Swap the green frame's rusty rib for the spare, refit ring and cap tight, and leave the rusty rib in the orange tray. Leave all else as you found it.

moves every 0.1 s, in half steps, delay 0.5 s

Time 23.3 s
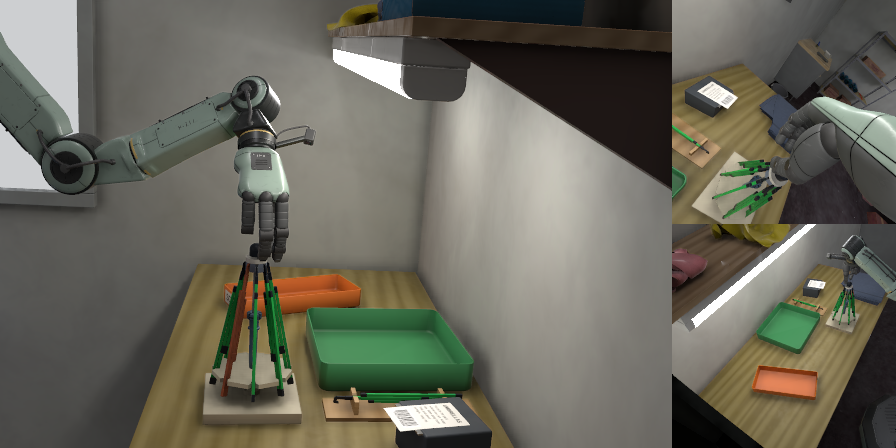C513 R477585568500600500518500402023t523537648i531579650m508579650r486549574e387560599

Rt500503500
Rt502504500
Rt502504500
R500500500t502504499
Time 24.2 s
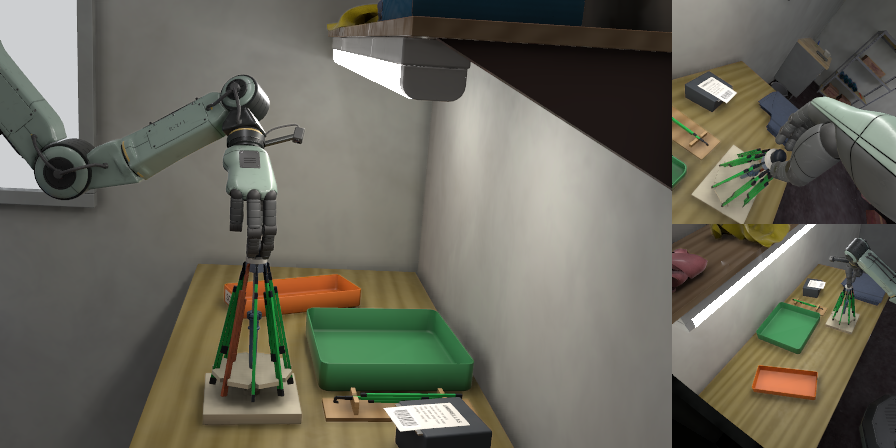C513 R472585571500600500518500402030t518530649i531579650m508579650r486549574e384563601

R498502498500430500500t500501500i500499500m500499500
R498500500500418500500t500505499i499498499m500499499r500500499
R498500500502416500500t500509498i499496498m500498498r500500496
R498500500502418500500t500509498i499495498m500497498
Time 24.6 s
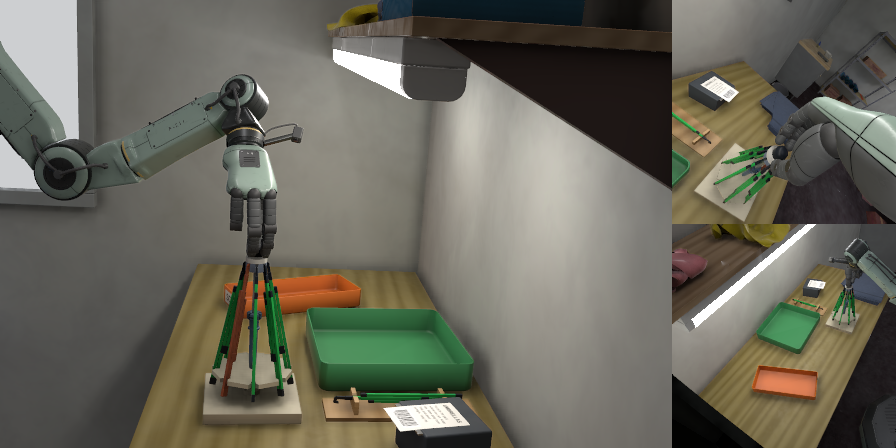C513 R472585573500600500520500402025t520533648i531577650m508577650r487548578e383563602

R498500500502420498500t500507499i499494499m500496499r500500496
R498500500502420498500i499494499r500500497
R498500500502422500500m500496499r500500497
R498502500502422500500t501506498r500501497
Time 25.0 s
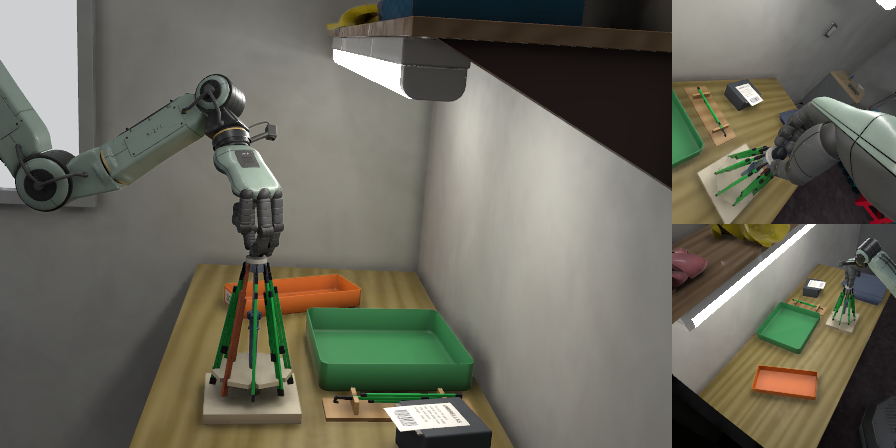C513 R471585572499600499560500420021t520534648i531575650m508574650r486549579e375569598

R500502500502420500500r500501497
R500502498500420500500i499494498r500501497
R498500498500420500500
R498500498502416502500r500501498
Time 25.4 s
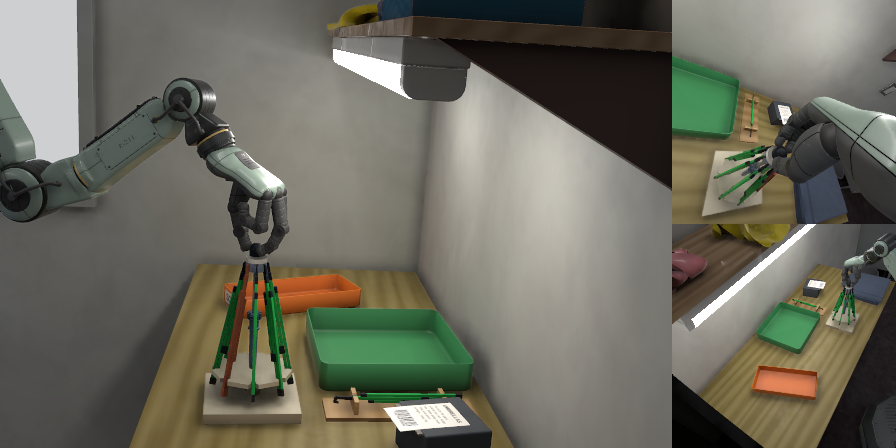C513 R471585572500600500595500470017t519538648i531574650m508574649r487549574e369572591

R500500498502416502500
R500498498500416502500
R500494498500416500500r500501499
R500492498500426500500
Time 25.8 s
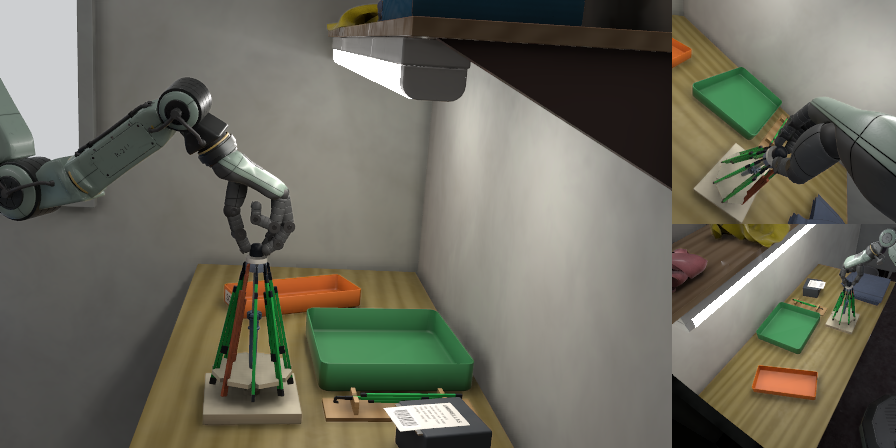C513 R471585572500600499595500530016t519538648i531574650m508573649r486550570e373569583

R500492498500460502500
R498492500500488502500t501507498i499494498
hold
hold
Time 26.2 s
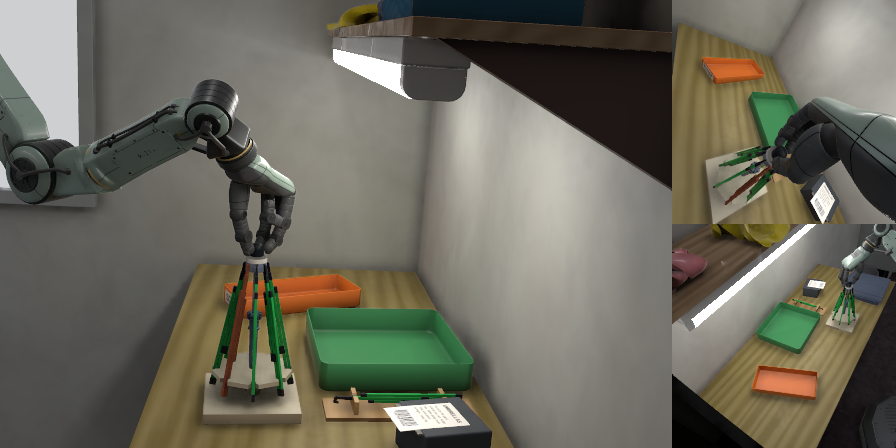C513 R471585572500600500558500582016t520538648i531574650m508573649r486551568e384558575

R498498500500500500500m500496499
hold
hold
hold
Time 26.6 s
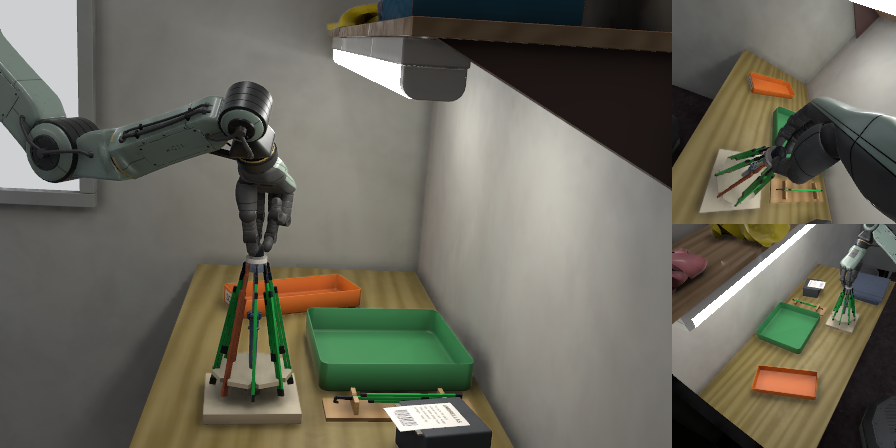C513 R472585572500600500526500597016t520538648i531574650m508573649r486551568e392550572

hold
R498498500
hold
hold
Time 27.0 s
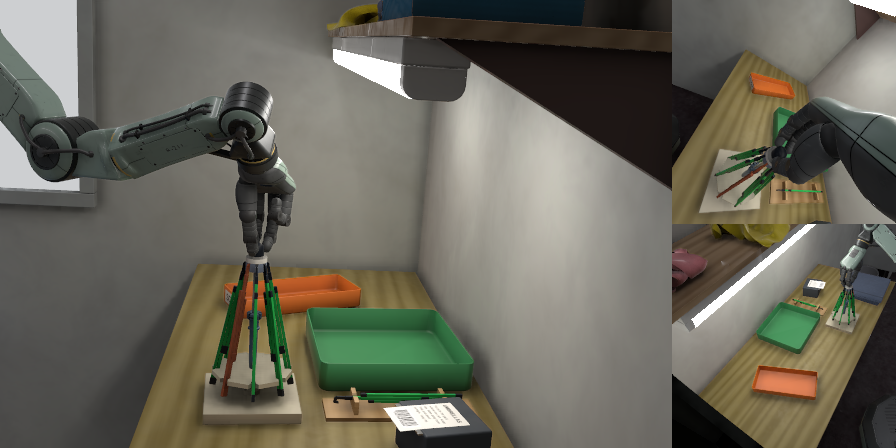C513 R472585572500600500526500597016t520538648i531574650m508573650r486551568e392550572

hold
R498496498500502500500t500505499i500496499m500498499
R498494498500504500500t500501500i500499500m500499500
R498494498500504500500t500499500i500501500m500501500
hold
R498500498500502500500t500499500i500501500
R500506500500510500500t500498500m500501500
R500506500500538500500t500497500i500503500m500502500
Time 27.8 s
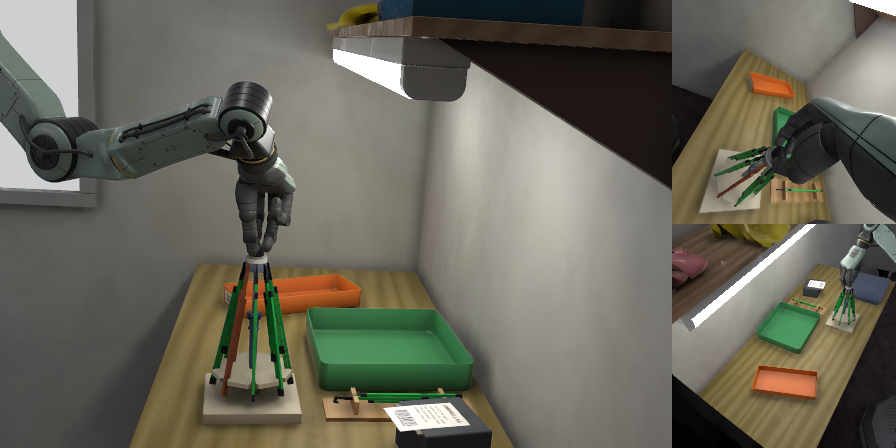C513 R472585572500600500527500596017t520538648i531574650m508573650r486551568e392550572

R498504500500566500500t500499500m500503500
R496500500500580500500
R496500502500584500500i500502500m500503500r500498504
R498500502500582498500t500499501r500497507
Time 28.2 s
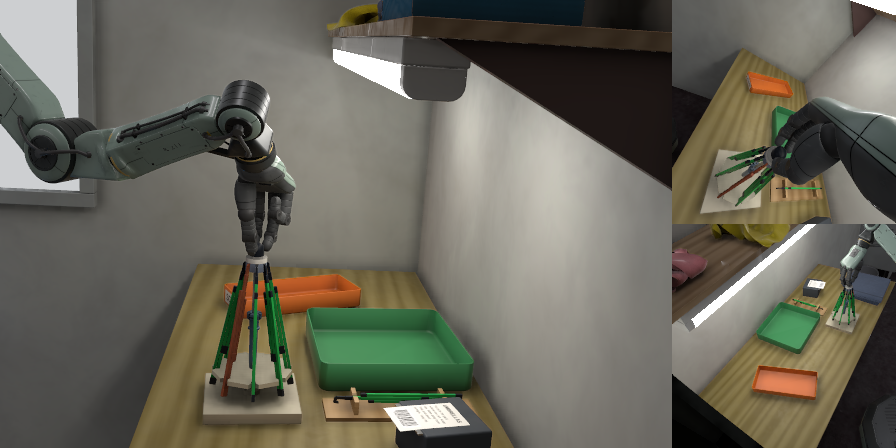C513 R471584571500600500530500595019t520536648i531576650m508575650r486551568e391550572

R500500502498582498500t500498501r500497508
R500500502498580500500r500499507
R500502504500578500500
R500502502500578500500r500500503
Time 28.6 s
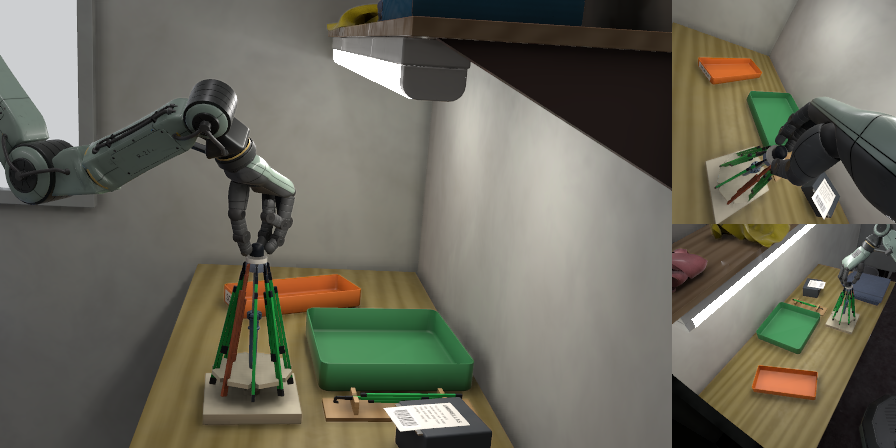C513 R471585571499600500572500569024t520535648i531578650m508577650r486551568e382560576

R500500502498578500500
R500500504498578500500r500500501
R500502504498578502500
R500502502498578502500
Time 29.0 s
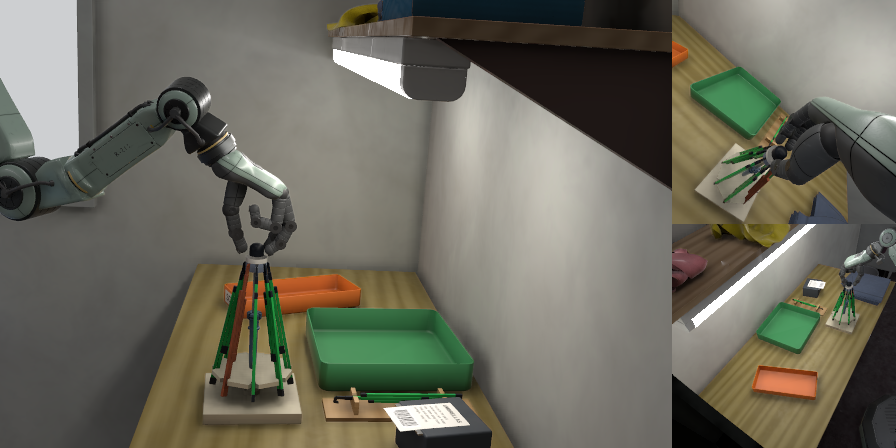C513 R471585572500600500599500513027t519533649i531580650m508579650r487548577e372570584

R502500502498578502500
R502500502498580502500
R502500502498582502500
R502500502498584502500
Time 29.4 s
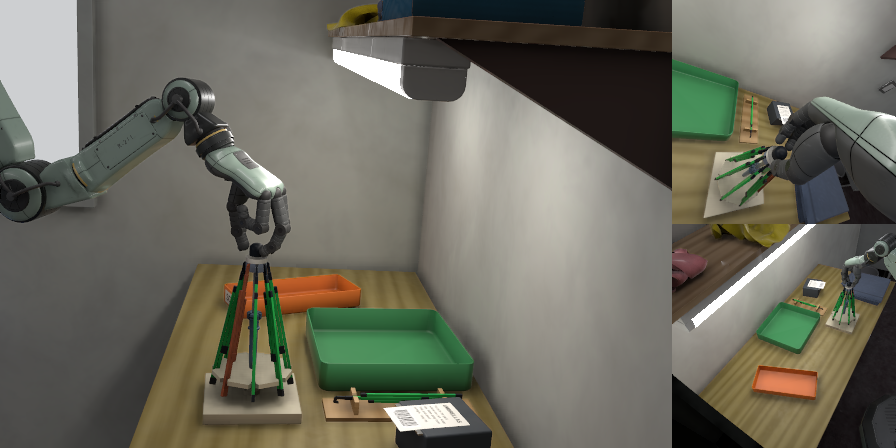C513 R471585572501600501589500455027t519533649i531580650m508579650r487548580e369572592

R502500502498568502500t500504500i500496500m500496500
R502500502498536502500t500505500i500494500m500495500
R498500502500494502500t500505500i500494500m500495500
R496500500500450502500t500505500i500494500m500499500
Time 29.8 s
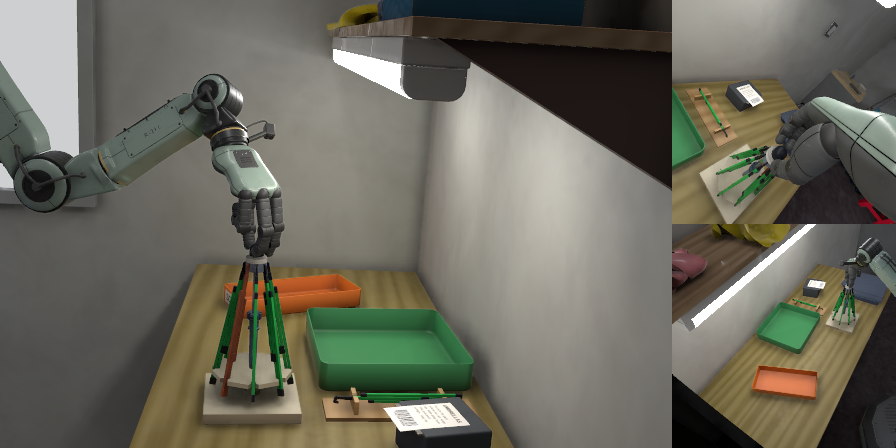C513 R471585572501600501547500411027t519533649i531580650m508579650r486548580e375569599

R496500500500424502500t500500499i500498499m500498499
R498500500500416500500t500504499i499497499m500497499r500500499
R498502498500414500500t500508498i498495498m500495498r500500497
R498500498500416500500t500510497i499494498m500494498r500500496
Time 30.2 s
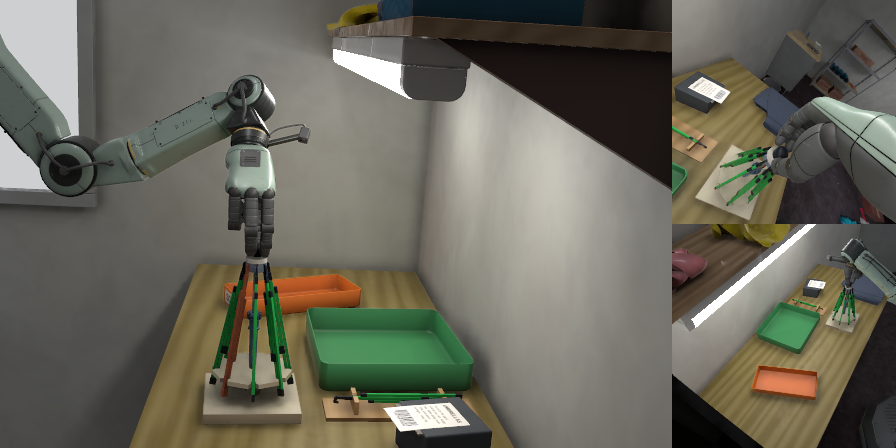C513 R472585572501600500510500400020t520537649i531575650m508576650r486548580e385562602

R498500498502418500500i499494498m500495498r500500496
R498500498502420500500r500500497
R498500498502420500500r500500497
R498500498502420500500r500501497
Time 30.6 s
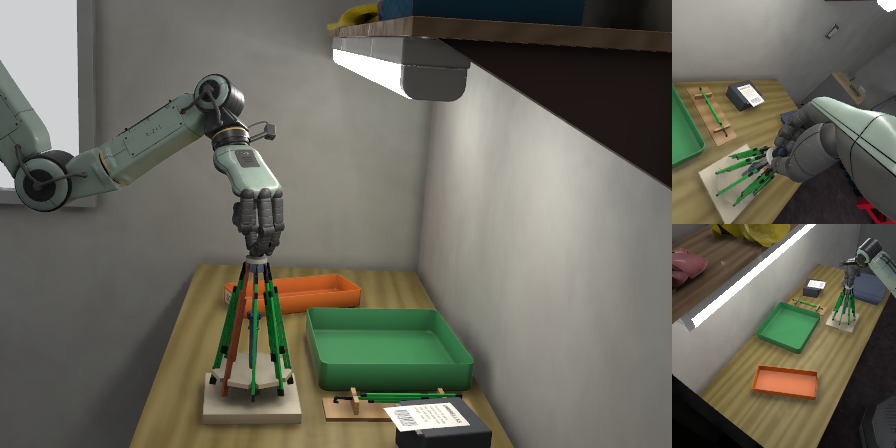C513 R471585572500600500561500421018t520538649i531574650m508575650r486548579e376569599

R500500498502420500500
R500500498502420500500t499509498r500501497
R500500498502418500500
R500500498502416500500r500501497
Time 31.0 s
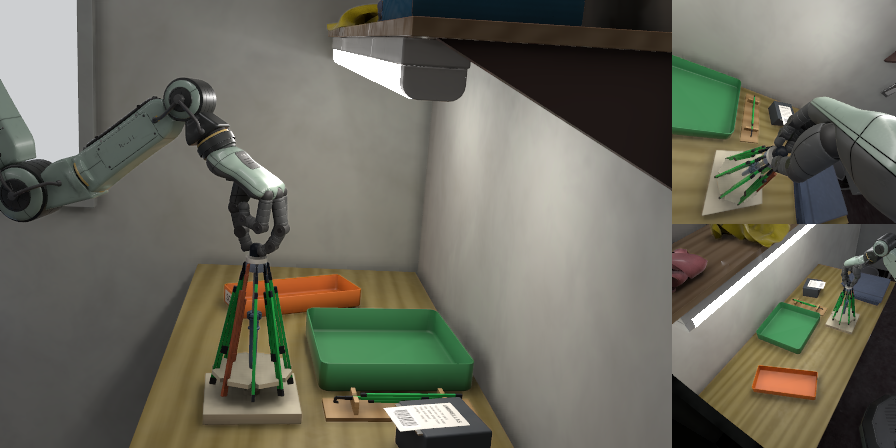C513 R471585572500600500596500471016t521539648i531574650m508574650r487548574e369572592

R500500496502414500500
R501500496500414500500
R502496498500416500500r500502499
R502492498502418502500
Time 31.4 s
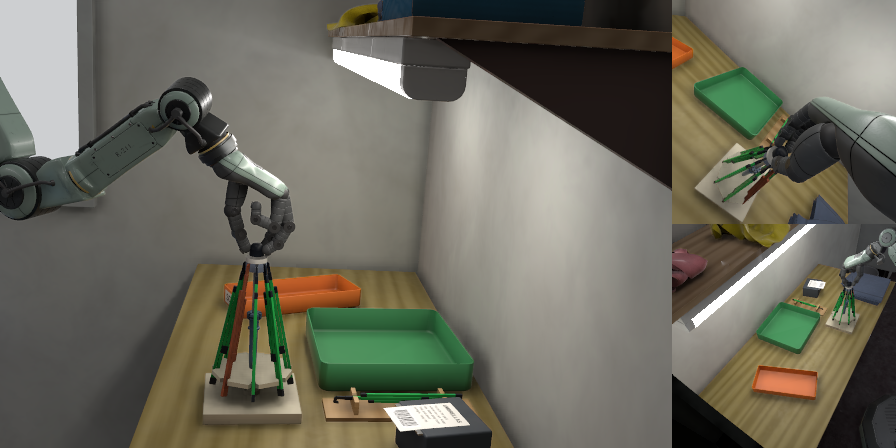C513 R471585572500600499595500531016t520538648i531573650m508574650r486549571e372569584

R502492498502444502500
R502492500502478500500
R500492500
R500492500500498500500
